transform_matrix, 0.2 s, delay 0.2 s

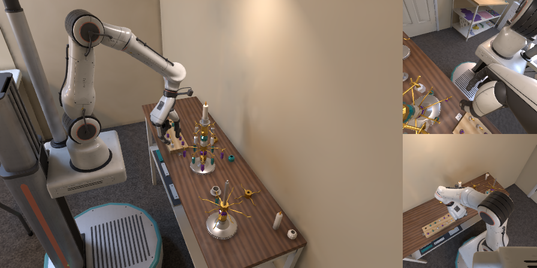R 425 32 159, 29 -8 -95, -92 -31 -25, 12, tips 30 45 177, 30 101 178, 8 57 91, -14 54 84, -30 54 77. Base. Camera 170 -952 945, 30 74 -60, 93 -35 3
matrix: 0.273 -0.917 0.291 0.425 -0.947 -0.309 -0.083 0.032 0.166 -0.253 -0.953 0.159; gripper: 0.012; thumb: 0.030 0.045 0.177; index: 0.030 0.101 0.178; middle: 0.008 0.057 0.091; ring: -0.014 0.054 0.084; little: -0.030 0.054 0.077
base: 0.000 0.000 0.000

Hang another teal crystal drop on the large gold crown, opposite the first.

matrix: 0.556 -0.799 0.231 0.449 -0.808 -0.585 -0.077 0.148 0.196 -0.144 -0.970 0.152; thumb: 0.029 0.045 0.177; index: 0.030 0.101 0.177; middle: 0.007 0.057 0.091; ring: -0.014 0.054 0.083; little: -0.029 0.054 0.078
